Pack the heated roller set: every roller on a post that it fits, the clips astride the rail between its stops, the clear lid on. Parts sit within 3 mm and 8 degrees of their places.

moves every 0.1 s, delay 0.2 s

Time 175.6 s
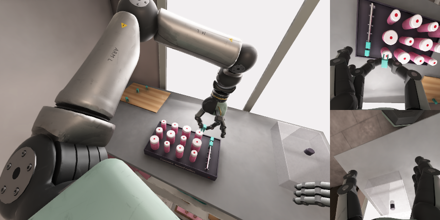C543 R614609261500600499424500565126t500425645i523574647m500574647r477574647e628516192 L546609336484598490404487527008t500513645i523422645m500488646r477422645e485513341 E540544

L512526478497506501500
L505522492498504500500
L500514498
hold
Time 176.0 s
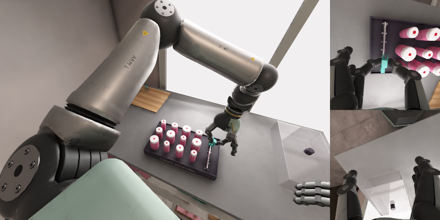C543 R614609261500600500424500565126t500425645i523574647m500574647r477574647e628516192 L554618324480597488408486537008t500513645i523422645m500488646r477422645e498516337 E540544

hold
hold
hold
hold
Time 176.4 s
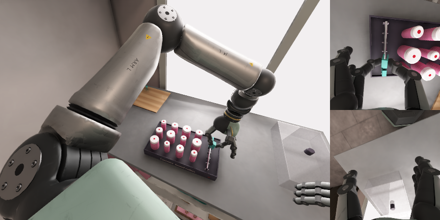C543 R614609261500600500424500565126t500425645i523574647m500574647r477574647e628516192 L554620323480597488409487538008t500513645i523422645m500488646r477422645e500518337 E540544

L498500501
hold
L498500501
L498499500
hold
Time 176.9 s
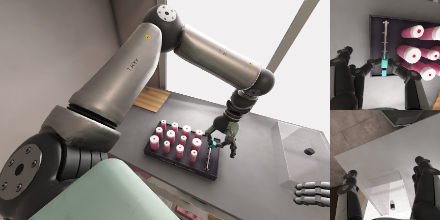C543 R614609261500600500424500565126t500425645i523574647m500574647r477574647e628516192 L554620324481597488409487538008t500513645i523422645m500488646r477422645e499518337 E540544

hold
L499501500500500498500
L498502500499500496500
L497502499499499496500
L498502498499499496500
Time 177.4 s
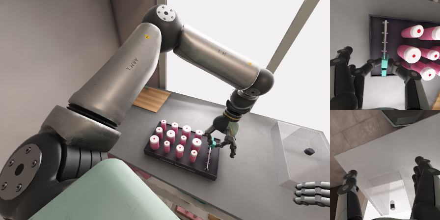C543 R614609261500600500424500565126t500425645i523574647m500574647r477574647e628516192 L553621324482598487408488538008t500513645i523422645m500488646r477422645e497519339 E540544

L498505498499500497500
L499508500
L499509500
L499508500
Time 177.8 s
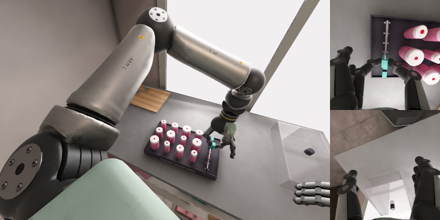C543 R614609261500600500424500565126t500425645i523574647m500574647r477574647e628516192 L553622323487598486408493538008t500513645i523422645m500488646r477422645e495520340 E540544

L499506502
L499505503
L499504502
L499503501501500499500
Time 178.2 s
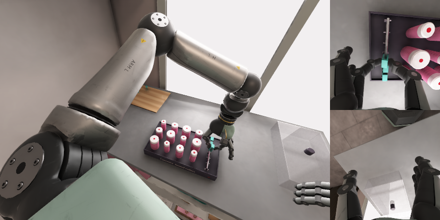C543 R614609261500600500424500565126t500425645i523574647m500574647r477574647e628516192 L553626324487598486408493538008t500513645i523422645m500488646r477422645e495522341 E540544

L497504498507500497500
L496505495512500496500t500489495m500516493e501495498
L496505495512500495500t500496498m500506498e503494496
L497504496509500496500t500501500m500500501
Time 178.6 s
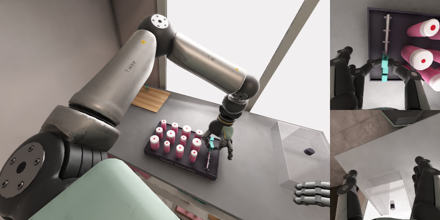C543 R614609261500600500424500565126t500425645i523574647m500574647r477574647e628516192 L553628324489599490408493538007t500513645i523422645m500488646r477422645e495523342 E540544

L498501498505500498500m500499500
Lm500499500
Lt500500499m500499499
Lt500503500m500497500
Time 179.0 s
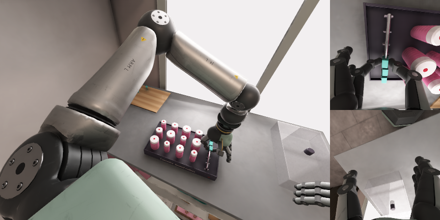C543 R614609261500600500424500565126t500425645i523574647m500574647r477574647e628516192 L552630323494600503407493537011t500515645i523422645m500487647r477422645e496521340 E540544

Lt500505500m500496500
Lt500505500
Lt500503500m500498500
Lt500501500
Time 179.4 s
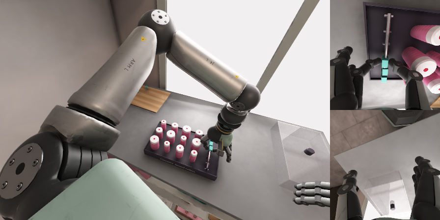C543 R614609261500600500424500565126t500425645i523574647m500574647r477574647e628516192 L552630323494600504407493537015t500517645i523422645m500484646r477422645e496521340 E540544

hold
L498493500
L498484500
L496471504501499499500i500497499r500497499
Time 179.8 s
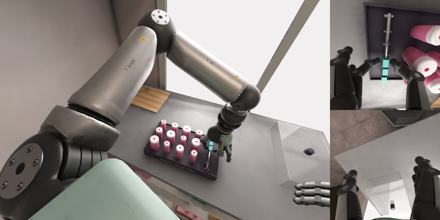C543 R614609261500600500424500565126t500425645i523574647m500574647r477574647e628516192 L552629323494600504407493537020t500520645i523422645m500482646r477422645e495520340 E540544

L491461509501498498500t500501500i500487493m500499500r500487493
L482463520501498498500t500502500i500483491m500498500r500486492
L472474531501497498500i500481488r500484489e461486506
L466489539502497498500i500487491m500498500r500487491e457494509
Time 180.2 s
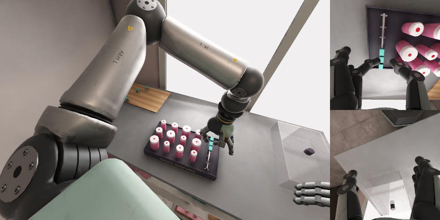C543 R614609261500600500424500565126t500425645i523574647m500574647r477574647e628516192 L549614328496600505406495535021t500520645i523412640m500482646r477413640e486513341 E540544

L465500541502497497500r500490493e458503511
L465505542502497497500i500495496r500494495e459508510
L464505542502496497500r500497497e459509508
L465505540503496498500e462510506
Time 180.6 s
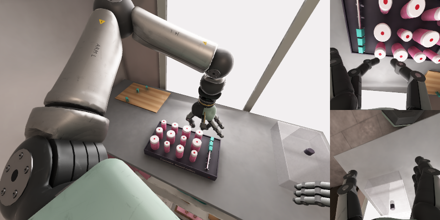C543 R615609261500600500424500565126t500425645i523574647m500574647r477574647e628516192 L536613343499600507405497531024t500522645i523400632m500480646r477399631e471512344 E540544

L465505540503496498500i500498498e463511504
L465505541503497497500r500498498e462516504
L465505542503497497500i500498498e461522504
L464506541503496497500i500497497
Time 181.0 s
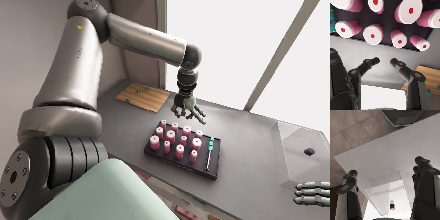C543 R615609261500600500424500565126t500425645i523574647m500574647r477574647e628516192 L521615361503599510403500525024t500522645i523399631m500480646r477401633e453516346 E540544

L465506540503496498500r500498498
L465504541504496497500r500495495
L466504540504496497500e471521497
L465505540503496497500r500494495
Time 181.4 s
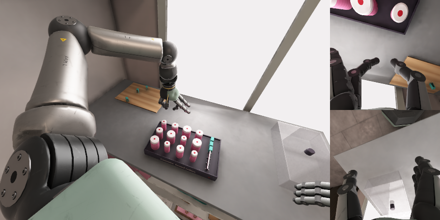C544 R615609261500600499424500565126t500425645i523574647m500574647r477574647e628516192 L506618379507599513402504520024t500522645i523400631m500480646r477403634e437525347 E540544

L465505540503496498500e480520497
L466505539504496498500r500497498
L466505539504497498500r500498498
L466504539503497498500r500499499
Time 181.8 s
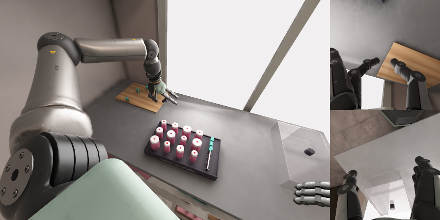C543 R615609261500600499424500565126t500425645i523574647m500574647r477574647e628516192 L491620397510598518401508515024t500522645i523399631m500480646r477399631e425534345 E540544

L465505540503497498500e495513500
L466505540503497498500r500499499e498512501
L466505540504497498500e501510502
L467504539504497498500e504508503
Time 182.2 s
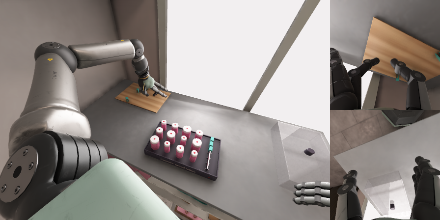C543 R615609261500600499424500565126t500425645i523574647m500574647r477574647e629516192 L474624417513597523401511510024t500522645i523399631m500480646r477398630e420541344 E540544

L466505539503497498500
L466505539503497498500
L467504539503497499500
L473503532
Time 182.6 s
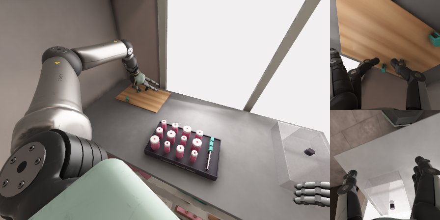C543 R615609261500600500424500565126t500425645i523574647m500574647r477574647e629516192 L461626433515595527401514507024t500522645i523399631m500480646r477398629e422543345 E540544

L480502523502499499500
L488501512
L495499503501499500500
hold
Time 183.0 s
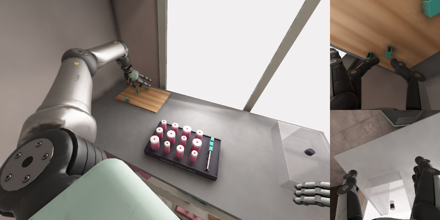C544 R615609261500600499424500565126t500425645i523574647m500574647r477574647e628516191 L450628445516594529401515505024t500522645i523399631m500480646r477398629e432546349 E540544

hold
hold
hold
hold
L501498496
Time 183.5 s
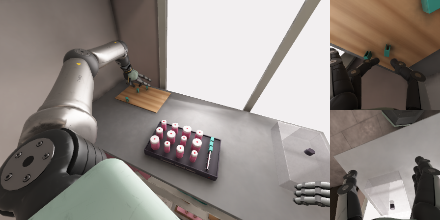C544 R615609261500600499424500565126t500425645i523574647m500574647r477574647e629516192 L450628446516594530401515504024t500522645i523399631m500480646r477398629e433546350 E540544

hold
hold
hold
L501499499
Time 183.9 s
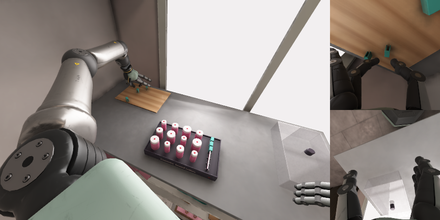C544 R615609261500600499424500565126t500425645i523574647m500574647r477574647e629516192 L450628445516594530401515504024t500522645i523399631m500480646r477398629e432546350 E540544

L500505498
L499511498
L499515498
L500515498t500498500i500498498m500501500
L501511498t500495500m500504500
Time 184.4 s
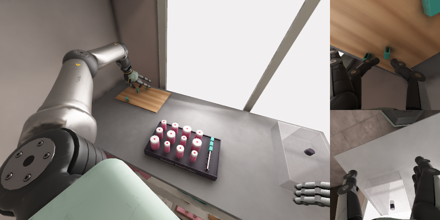C544 R615609261500600499424500565126t500425645i523574647m500574647r477574647e629516192 L450631445515594530401515504024t500522645i523399631m500480646r477398629e432548350 E540544

L501505498
L500502498t500495500m500504500
Lt500495500m500504500
Lt500495500m500504500
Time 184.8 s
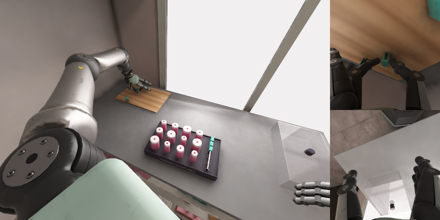C544 R615609261500600499424500565126t500425645i523574647m500574647r477574647e629516192 L451636445515594530401515504019t500519645i523400632m500482646r477398629e432550350 E540544

Lt500495500m500504500
Lt500498500m500499500
Lt500496498i500498498m500508497r500501501
L500497498t500491496i500501501m500517493r500506505
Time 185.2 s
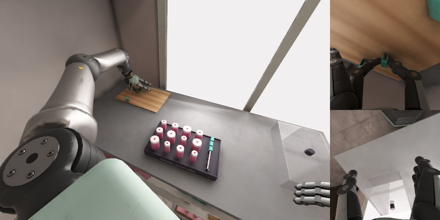C544 R615609261500600499424500565126t500425645i523574647m500574647r477574647e629516192 L450636445516594530401515504011t500514645i523400632m500485647r477398629e432550350 E540544

L502490497t500486493i500504504m500523489
L506483494i500506505m500521490r500506505
L519482482500501501500t500486493i500507505m500521490r500506505
L533485471500502502500t500486494i500507505r500506505
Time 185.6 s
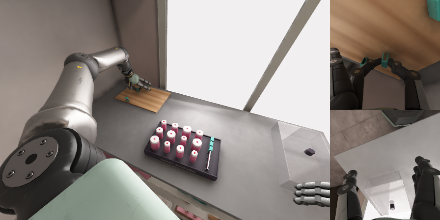C544 R615609261500600499424500565126t500425645i523574647m500574647r477574647e629516192 L452633444516594530401515504008t500513644i523404635m500487646r477403634e431548349 E540544

L542487466500502502500r500507505
L543489465499503502500i500505503r500506504
L543490464499503503500
L542490463499503503500i500504502r500504502
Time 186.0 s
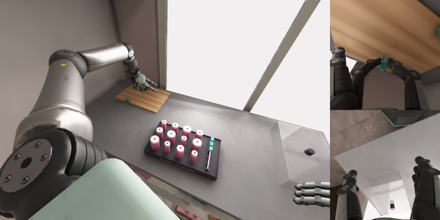C543 R615609261500600499424500565126t500425645i523574647m500574647r477574647e629516192 L468628431514595529401512508008t500513644i523411640m500487646r477410639e423545346 E540544

L541490463498503503500i500504502r500504502e509492503
L540490463498504503500i500504502r500504502e514490505
L540491462499504503500i500505502r500505502e515490505
L540491460499504503500
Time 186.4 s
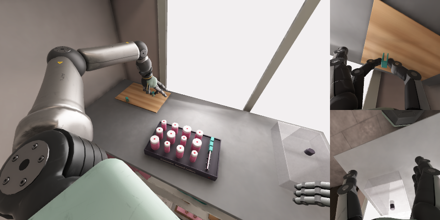C544 R615609261500600499424500565126t500425645i523574647m500574647r477574647e629516192 L483625418510596527401508511008t500513644i523415642m500487646r477414642e424543347 E540544

L538490460498503503500i500504502r500505502
L538490459498503503500i500503502r500504502
L537491457498504503500e526486506
L535491457498504503500e529479504
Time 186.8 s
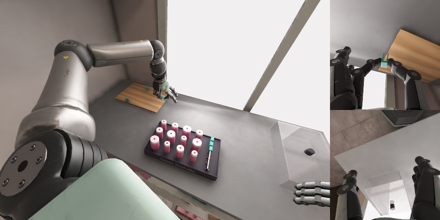C544 R615609261500600499424500565126t500425645i523574647m500574647r477574647e628516192 L502620399507597525402502517008t500513644i523420644m500487646r477420644e433539349 E540544

L534490456498504503500e532475502
L533490455498504503500e535473500
L530490455498504503500e535474498
L529491454498504503500e537475496
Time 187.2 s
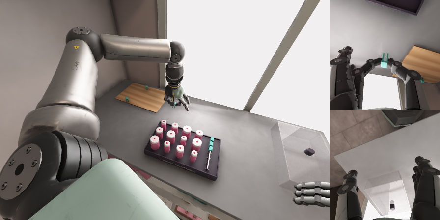C543 R615609261500600499424500565126t500425645i523574647m500574647r477574647e628516192 L515617382504597523403499522008t500513644i523422645m500487646r477422645e442531350 E540544

L528491453498504503500e538475493
L528491453498504503500e539479492
L527491451498504503500e540478489
L525491451498504503500e539480487
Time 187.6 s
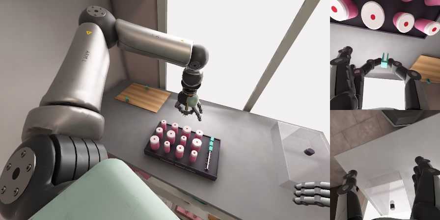C543 R615609261500600499424500565126t500425645i523574647m500574647r477574647e628516192 L530613360500598521404494529008t500513644i523422646m500487646r477422645e461518347 E540544

L524491452498504503500e537485487
L524492450498504503500e538483483
L523494449498503502500e540482479
L522498451498503502500e538490481
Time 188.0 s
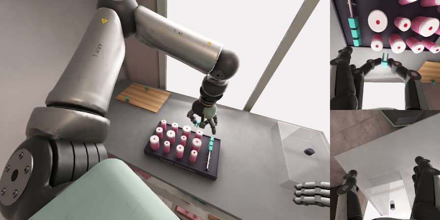C543 R614609261500600499424500565126t500425645i523574647m500574647r477574647e628516192 L539610342497598519406490534008t500513644i523422646m500487646r477422645e474511343 E540544

L520510455498503502500e539503486
L517522462498502502500e538513490
L510527475498502501500e529516495
L504524489
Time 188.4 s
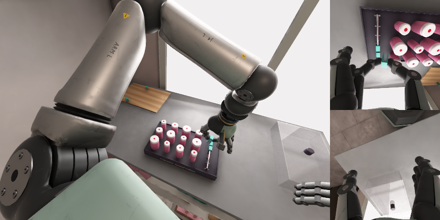C543 R614609261500600500424500565126t500425645i523574647m500574647r477574647e628516192 L550613320494598517408487538008t500513644i523422646m500487646r477422645e495508334 E540544

L499514497
L498505499500500500500
hold
hold
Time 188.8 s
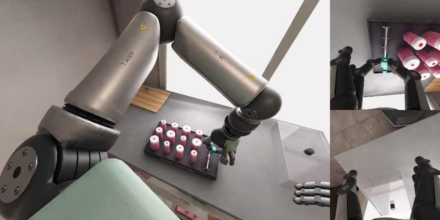C543 R614609261500600499424500565126t500425645i523574647m500574647r477574647e628516192 L551621317493598516409487539008t500513644i523422646m500487646r477422645e499512334 E540544

hold
hold
L498499501
L498500502
hold
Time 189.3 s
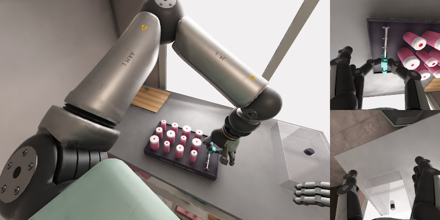C543 R614609261500600500424500565126t500425645i523574647m500574647r477574647e628516192 L551621317493598516409487539008t500513644i523422646m500487646r477422645e499512334 E540544

hold
hold
L498500499500499499500
L497502499
L497502499500498498500
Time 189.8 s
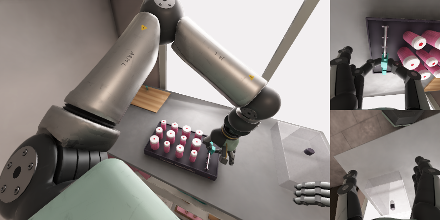C543 R614609261500600500424500565126t500425645i523574647m500574647r477574647e628516192 L551621318493598516409487539008t500513644i523422646m500487646r477422645e499512334 E540544

L497503499
L498505499
L498507499
L499508500
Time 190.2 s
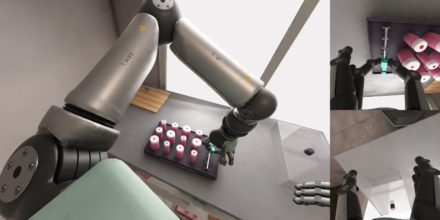C543 R614609261500600500424500565126t500425645i523574647m500574647r477574647e628516192 L551622317495599516408489537008t500513644i523422646m500487646r477422645e498513335 E540544

L499508501
L499506502
L499505503
L498504503
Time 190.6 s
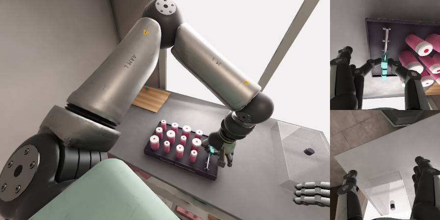C543 R614609261500600500424500565126t500425645i523574647m500574647r477574647e628516192 L550625317495599516408489537008t500513644i523422646m500487646r477422645e499516336 E540544

L498503501501500499500
L497505498506499497500
L495507495512499495500t500489496i500500499m500516494
L495506495513500495500t500496499i500500499m500505499
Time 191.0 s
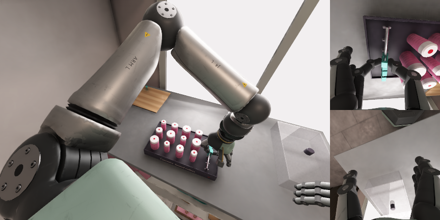C543 R614609261500600500424500565126t500425645i523574647m500574647r477574647e628516192 L551627318496598518408489537007t500513644i523422646m500488645r477422645e501517336 E540544

L497504496509500497500t500500499i500499500m500499500
L497502498505500498500t500500499i500499500
Lt500500499m500499500
Lt500501500m500499500
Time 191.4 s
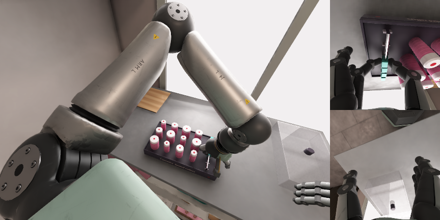C543 R614609261500600500424500565126t500425645i523574647m500574647r477574647e628516192 L550630317501595532407489535009t500514645i523422645m500487646r477422645e506517332 E540544

Lt500503500m500498500
Lt500504500m500496500
hold
Lt500503500i500490495m500498500r500490495
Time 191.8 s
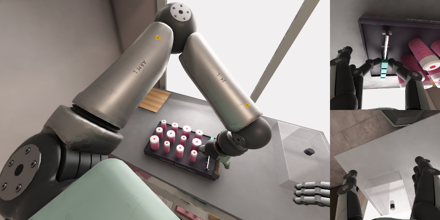C543 R614609261500600500424500565126t500425645i523574647m500574647r477574647e628516192 L549630317502594533407490535014t500516645i523422645m500484646r477422645e507517332 E540544

L499499499t500503500i500486492r500484491
Li500486492r500484490
Li500489492r500487491
Li500490492m500499500r500489492
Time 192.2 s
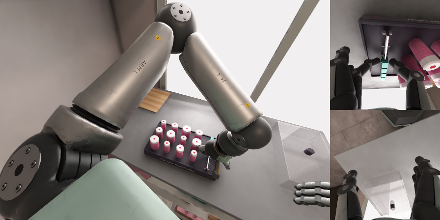C543 R614609261500600500424500565126t500425645i523574647m500574647r477574647e628516192 L549630316502594533407490535019t500519645i523415642m500482646r477415642e507517332 E540544

Li500492494r500492494
L499495500i500493494r500495496
L499488499e496490497
L497476502498499499500i500497498r500499499
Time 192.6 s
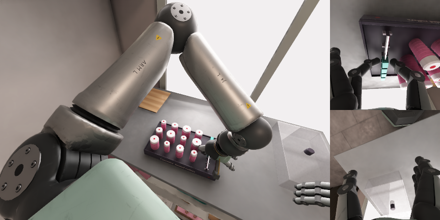C543 R614609261500600500424500565126t500425645i523574647m500574647r477574647e628516192 L549630316502594533407489535022t500521645i523401632m500481646r477398630e506516331 E540544

L493463508495497497500
L486461519492495495500t500502500m500499500r500498498
L478470532491494494500
L473485540492493494500e434502524
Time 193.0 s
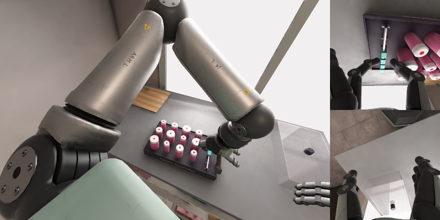C543 R614609261500600500424500565126t500425645i523574647m500574647r477574647e628516192 L548620318503595530406493533022t500521645i523397629m500481646r477399631e498510333 E540544

L471497543493492495500
L470503544494491497500
L469505544496491497500
L469505543497491498500e456515507
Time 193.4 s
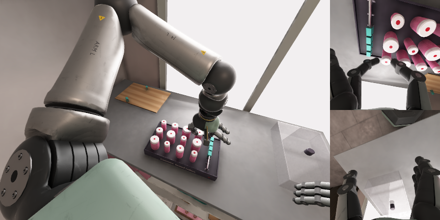C543 R615609261500600500424500565126t500425645i523574647m500574647r477574647e628516192 L537613335510598518403506522024t500522645i523397629m500480646r477399631e464513345 E540544

L468506542498490499500e462513503
L467506541499490499500e466513501
L467506540500490500500
L466505540501489500500
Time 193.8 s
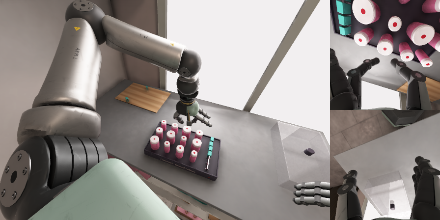C543 R615609261500600500424500565126t500425645i523574647m500574647r477574647e628516192 L523616354510599514401509508024t500522645i523397629m500480646r477399631e445519347 E540544

L464506539501489501500e472520500
L463505538501489501500e474520499
L462506536501489501500
L461505535501489501500
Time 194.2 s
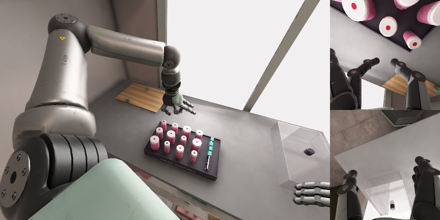C543 R615609261500600499424500565126t500425645i523574647m500574647r477574647e628516192 L508618371508599515401509492024t500522645i523397629m500480646r477399631e433527346 E540544

L460505533501489500500
L458506533500489500500
L457506532500489500500e485508495
L458505531500490501500e487510496
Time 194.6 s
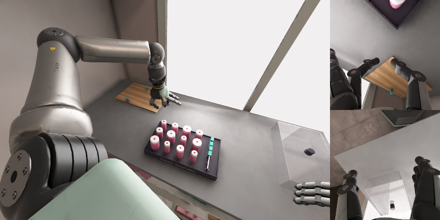C543 R615609261500600499424500565126t500425645i523574647m500574647r477574647e628516192 L494621385505599516403509478024t500522645i523397629m500480646r477399631e425532345 E540544

L457505530500490500500e487514496
L456506528498490500500
L456505527498491500500
L455504527497491500500
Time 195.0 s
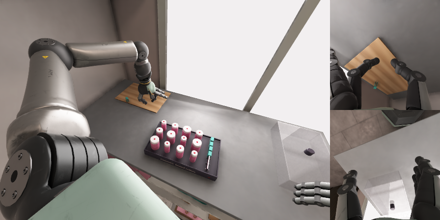C543 R615609261500600499424500565126t500425645i523574647m500574647r477574647e628516192 L475624398503599516408509463025t500522645i523397629m500480646r477399631e417538342 E540544

L454505526496491499500
L455505526495492499500
L455505525494492499500
L461504521495494499500
